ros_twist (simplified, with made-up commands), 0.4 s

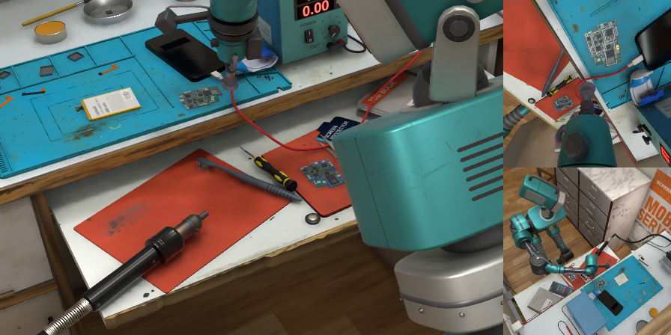R 548 43 124, 15 5 -99, 96 -25 13, 40. Camera -422 440 772, 73 -32 -61, -44 -89 -7

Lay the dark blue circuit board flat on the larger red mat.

twist: {linear: {x: -0.193, y: -0.123, z: 0.003}, angular: {x: 0.16, y: -0.52, z: 0.22}}
gripper: {position: 0.040}
